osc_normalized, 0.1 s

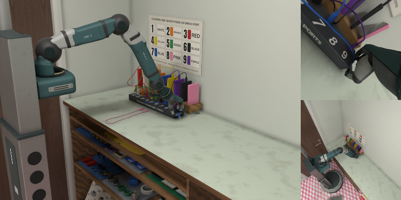R 680 -168 17, 6 -24 -97, 100 2 5, 1, tips 18 35 106, 18 58 107, 6 45 63. Base. Camera -550 -1573 732, 56 76 -32, 80 -60 -1

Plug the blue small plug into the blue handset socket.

[0.000, 0.000, 0.000, 0.000, 0.000, 0.000, 1.00, 0.000, 0.000, 0.000, 0.000, 0.000, 0.000, 0.000, 0.000, 0.000, 0.000, 0.000, 0.000]
